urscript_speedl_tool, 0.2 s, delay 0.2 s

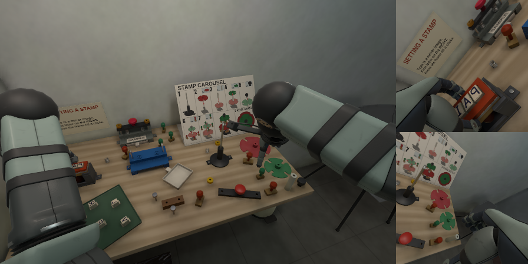R 188 374 370, 0 100 0, 55 0 83, 81, tips 13 -10 103, 18 89 104, 3 90 105, -11 90 102. L -487 570 476, 1 100 0, 32 -1 -95, 43, tips 13 -12 104, 20 -67 105, 5 -68 105, -8 -34 56. Base. Camera 1475, 0 63 78, 100 0 0

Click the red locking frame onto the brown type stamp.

speedl(in_tool([0.000, 0.000, 0.000, 0.00, 0.00, 0.00]), a=5) # right
rq_move(0) # right
set_thumb([0.000, 0.000, 0.000]) # right
set_index([0.000, 0.000, 0.000]) # right
set_middle([0.000, 0.000, 0.000]) # right
set_ring([0.000, 0.000, 0.000]) # right
speedl(in_tool([0.000, -0.004, -0.018, 0.00, 0.00, 0.00]), a=5) # left
rq_move(179) # left
set_thumb([0.002, -0.005, -0.003]) # left
set_index([-0.001, 0.012, -0.005]) # left
set_middle([-0.001, 0.008, -0.006]) # left
set_ring([0.000, 0.000, -0.008]) # left
set_base([0.000, 0.000, 0.00])
